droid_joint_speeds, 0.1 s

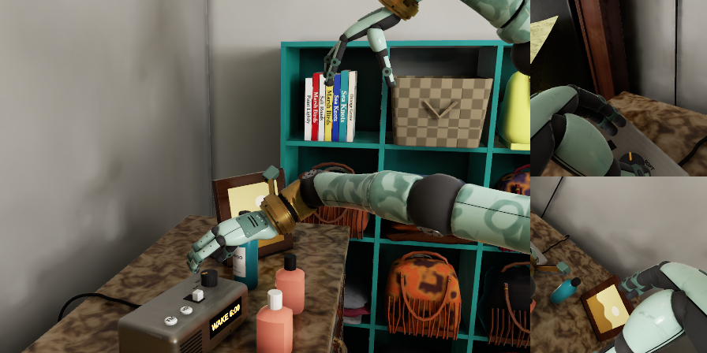R joints 153 -9 17 29 -12 -87 16, 449 -75 1120, 0 0 -100, 100 0 0, 81, tips 13 -10 103, 18 89 104, 3 90 105. L joints 97 -9 60 31 60 71 -43, 629 107 853, 64 -4 -76, -26 -95 -16, 45, tips 13 -10 104, 18 -68 105, 4 -68 105. Torso joints 536. Camera 252 734 1155, 40 -89 -23, -91 -41 0

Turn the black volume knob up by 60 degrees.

[0.00, 0.00, 0.00, 0.00, 0.00, 0.00, 0.00, 0.00, 0.000, 0.000, 0.000, 0.000, 0.000, 0.000, 0.000, 0.000, 0.000, 0.00, 0.00, 0.00, 0.01, 0.00, 0.00, 0.01, 0.44, 0.000, 0.000, 0.000, 0.000, 0.000, 0.000, 0.000, 0.000, 0.000, 0.000]
